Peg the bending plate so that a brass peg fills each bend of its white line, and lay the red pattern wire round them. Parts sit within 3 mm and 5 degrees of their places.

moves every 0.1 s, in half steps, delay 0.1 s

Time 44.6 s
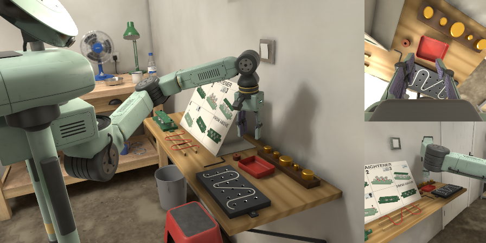C520 R555600479506600507574500432047e468564501

R556536565504494496500
R547528551504496496500
R532520536504498496500
R517510519
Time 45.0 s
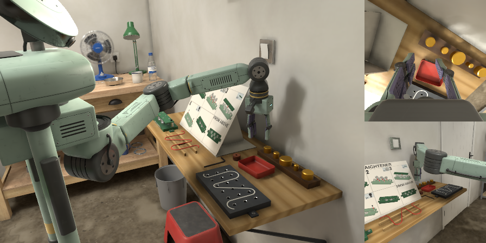C520 R567608493507599509577500436047e475568499

hold
hold
hold
R512512503500498498500
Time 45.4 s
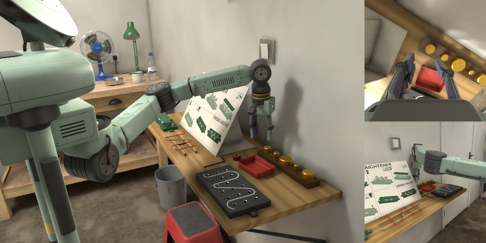C520 R569609496509599511577500436047e476569498

R524524507
R530536510
R529540512
R520544507
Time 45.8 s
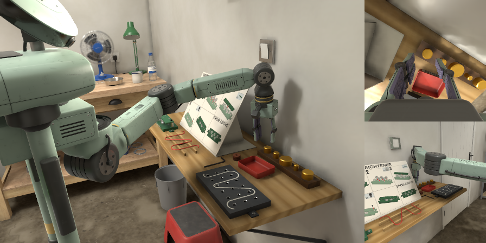C520 R573614497509599511578500437047e479571497

R508542502
R500534500
R500524500
R500514500
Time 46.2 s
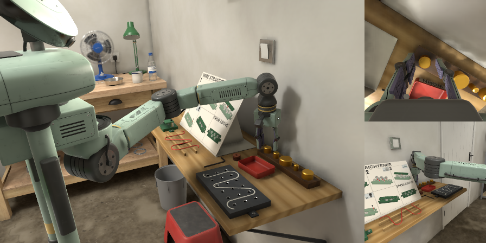C520 R575623498509599511578500437047e480575497

hold
R500500500
R500498500500500500471
hold
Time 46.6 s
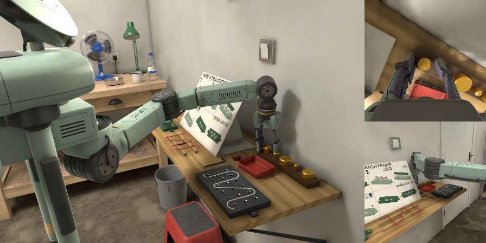C520 R575624498509599511578500437047e480576497

R500500500
hold
hold
hold
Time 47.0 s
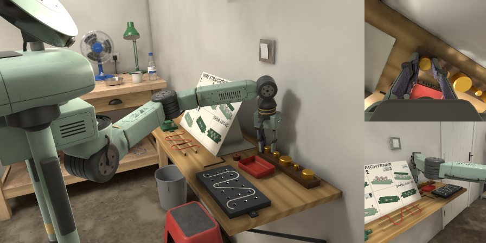C520 R575624498509599511578500437028e480576497

hold
hold
hold
hold
R500478500
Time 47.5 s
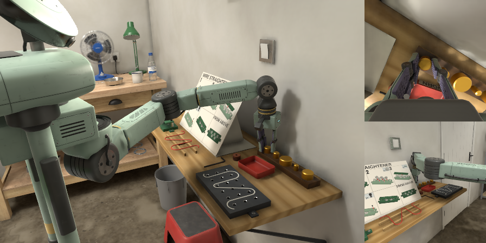C520 R575624498509599511578500437027e480576497

R498456498
R491436481
R482434463
R469452438
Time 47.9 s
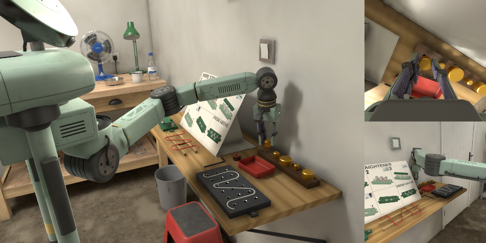C520 R574614495509599511578500437027e480572496

R458482418
R453498407
R451500405
R451500403e492504506
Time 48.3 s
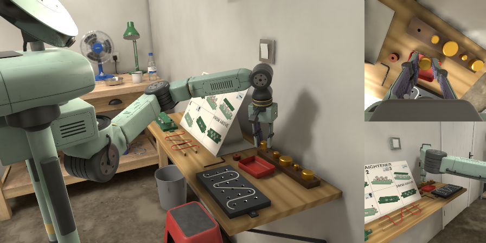C520 R565610477510599512578500437027e475568498

R451502405e498502502
R453502403
R453500405
R451500403
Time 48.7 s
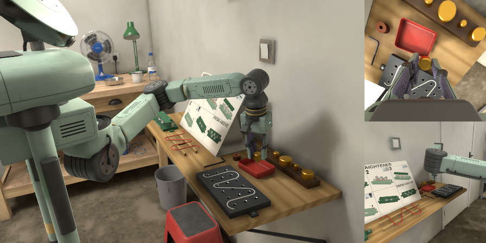C520 R553610454510599511578500437027e475567498

R453502405
R457514411
R464530426
R478538457
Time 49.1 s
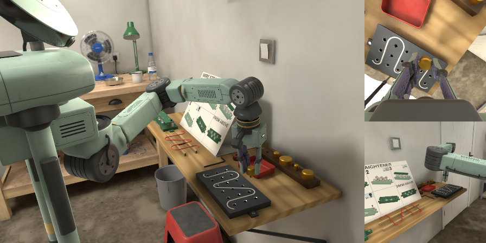C520 R545612437510599512578500437027e477565496

R491540481
R498524496
hold
R500500500
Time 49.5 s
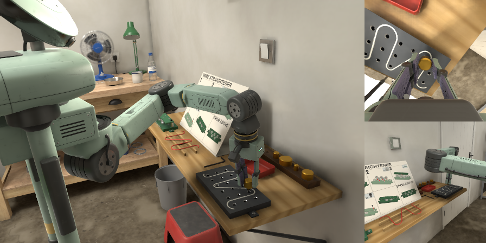C520 R543619433509599511578500437027e479567496

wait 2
R502502502
R504506504
R504508506
R502508504
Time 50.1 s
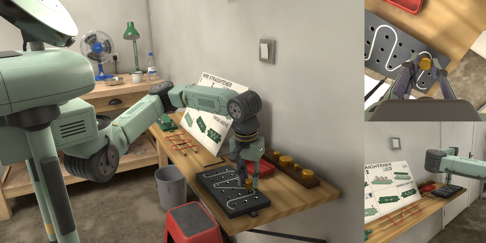C520 R543620434509599511578500437027e479568496

R500508502
R500510500
R500510500
R500510500
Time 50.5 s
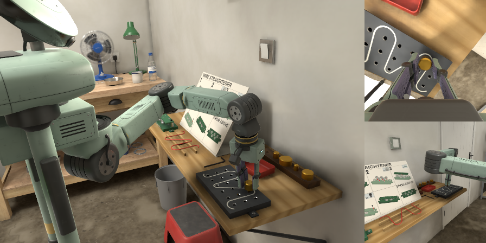C520 R543622434509599511578500437027e479569496

R502510500
R502510500
R500508500
R500506500
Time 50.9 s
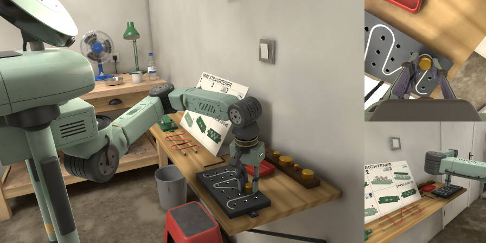C520 R543624434509599511578500437027e479570496

hold
hold
R500500500
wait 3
R500500500500500500515
hold
hold
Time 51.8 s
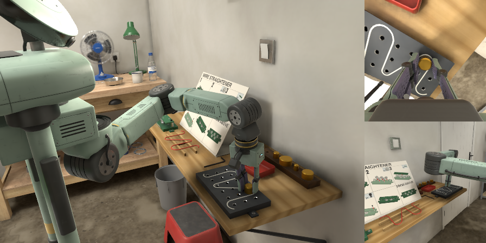C520 R543625434509599511578500437028e479570497

hold
hold
hold
R500498500
R500482500
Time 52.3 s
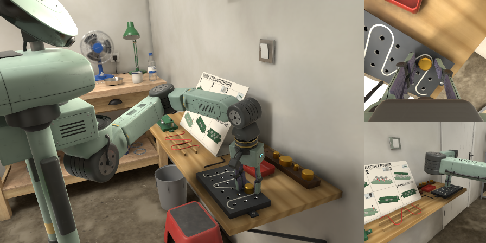C520 R543625434509599511578500437043e479570497

R502462502
R511444515500498500500
R522442531500496500500
R539462554500492500500
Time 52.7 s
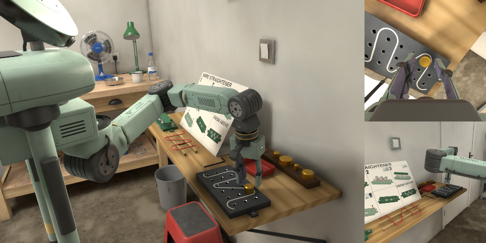C520 R544617436509599511578500437043e479567496

R554484575500488500497
R559498585500488500500
R561502586502488500500
R559502583502488500500
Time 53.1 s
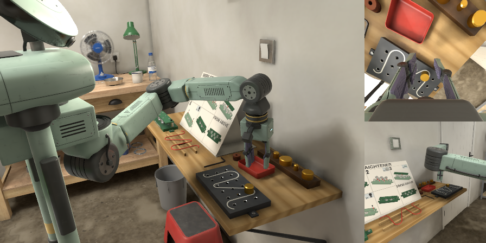C520 R555612450508599511582500443040e478566496

R559500583502488498500
R559500585502488498500
R561500586502488498500
R560502581502488498500
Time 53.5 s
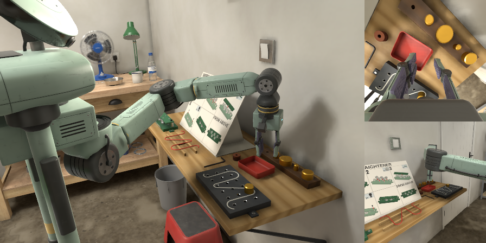C520 R568612469506599512587500451040e481567494

R554504575502488498500
R539514554502492498500
R524520531502496498500
R511514515
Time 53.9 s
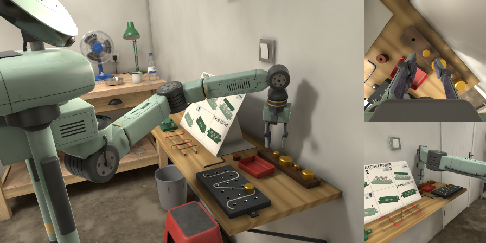C520 R579613484505599512591500458040e487568490

R504506504
hold
hold
R500514500
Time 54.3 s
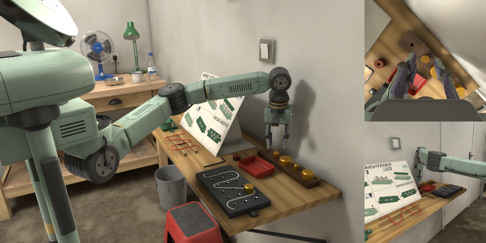C520 R580615486506599513591500459040e488569490

R500528500
R500534500
R500532498
R500528498
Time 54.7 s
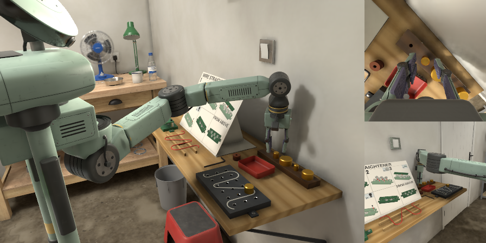C520 R580621486506599513591500459040e488572491

R500522500
hold
R500502500
R500500500500498500471
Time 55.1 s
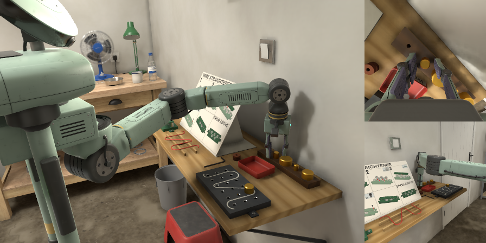C520 R580624486506599513591500459040e488573492

hold
hold
hold
hold
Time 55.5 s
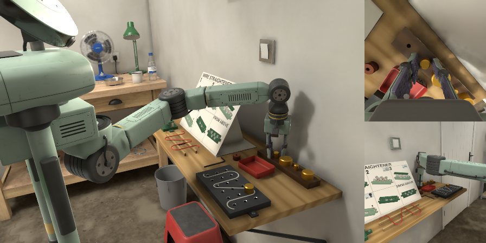C520 R580625486506599513591500459028e488573492

hold
hold
hold
hold
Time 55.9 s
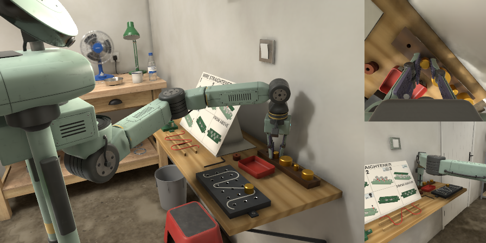C520 R580625486506599513591500459020e488573491

hold
R500478500
R496456498
R482436493
R463436486
